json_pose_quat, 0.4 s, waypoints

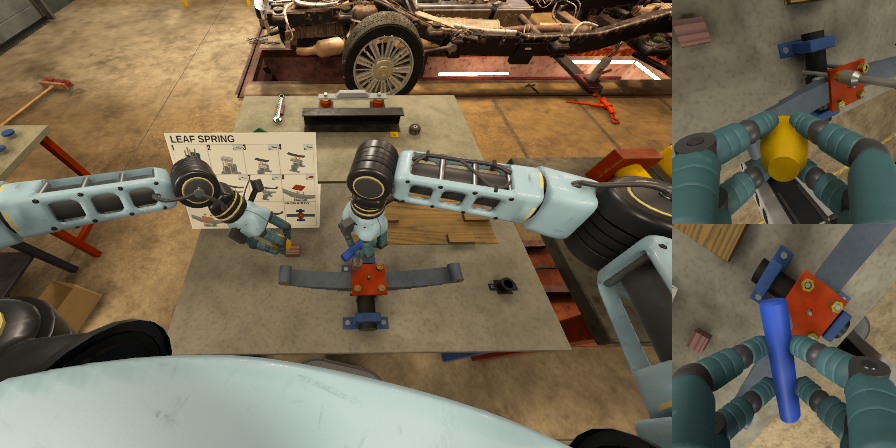R 392 14 285, 0 -1 -100, -68 -73 0, 11, tips 18 -17 131, 19 11 130, -19 15 131, -19 -12 130. L 365 194 268, 6 -47 -88, -2 -88 47, 7, tips 18 11 130, 19 -12 129, -19 -11 130, -19 11 129. Base. Head 12 57. Camera 123 16 774, 53 11 -84, 20 -98 0
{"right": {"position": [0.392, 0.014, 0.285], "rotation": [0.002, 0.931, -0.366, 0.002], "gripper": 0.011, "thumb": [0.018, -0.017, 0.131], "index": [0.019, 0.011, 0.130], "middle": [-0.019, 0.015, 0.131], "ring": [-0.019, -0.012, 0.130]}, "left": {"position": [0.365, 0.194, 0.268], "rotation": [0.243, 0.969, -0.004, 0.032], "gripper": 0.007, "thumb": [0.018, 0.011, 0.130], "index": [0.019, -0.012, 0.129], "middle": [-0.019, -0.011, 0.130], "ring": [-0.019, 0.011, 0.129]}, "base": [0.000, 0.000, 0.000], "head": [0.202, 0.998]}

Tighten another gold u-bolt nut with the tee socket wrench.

{"right": {"position": [0.392, 0.015, 0.277], "rotation": [0.002, 0.798, -0.602, 0.000], "gripper": 0.001, "thumb": [0.018, 0.012, 0.115], "index": [0.018, -0.024, 0.106], "middle": [-0.020, -0.027, 0.099], "ring": [-0.020, 0.022, 0.107]}, "left": {"rotation": [0.243, 0.970, -0.004, 0.032], "gripper": 0.000, "thumb": [0.016, -0.012, 0.118], "index": [0.022, 0.024, 0.103], "middle": [-0.016, 0.025, 0.104], "ring": [-0.016, -0.024, 0.104]}, "head": [0.199, 0.998]}
